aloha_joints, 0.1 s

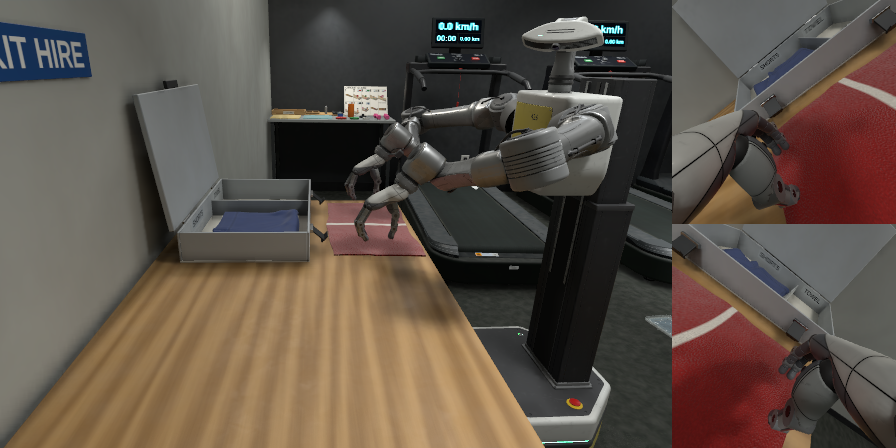R joints 58 62 -73 131 35 -78 87, 587 -189 48, 0 0 -100, 100 0 0, 55, tips 13 15 134, 25 86 136, 7 86 135, -12 87 131. L joints 70 64 -88 130 35 -72 95, 591 179 48, 0 0 -100, -100 0 0, 54, tips 13 -16 134, 25 -86 135, 6 -86 135, -11 -86 131. Torso joints 637. Base. Camera 775 1283 479, -6 -94 -34, -100 6 2
[1.224, 1.112, -1.531, 2.273, 0.604, -1.257, 1.666, 0.52, 0.013, -0.016, 0.134, 0.025, -0.086, 0.135, 0.006, -0.086, 0.135, -0.011, -0.086, 0.131, 1.012, 1.090, -1.271, 2.284, 0.602, -1.363, 1.523, 0.53, 0.013, 0.015, 0.134, 0.025, 0.086, 0.136, 0.007, 0.086, 0.135, -0.012, 0.087, 0.131, 0.637, 0.000, 0.000, 0.000]

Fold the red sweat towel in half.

[1.186, 1.095, -1.547, 2.250, 0.551, -1.241, 1.678, 0.52, 0.013, -0.016, 0.134, 0.025, -0.086, 0.135, 0.006, -0.086, 0.135, -0.011, -0.087, 0.131, 0.977, 1.075, -1.292, 2.263, 0.548, -1.342, 1.531, 0.53, 0.013, 0.015, 0.134, 0.025, 0.086, 0.136, 0.007, 0.086, 0.135, -0.012, 0.087, 0.131, 0.637, 0.000, 0.000, 0.000]
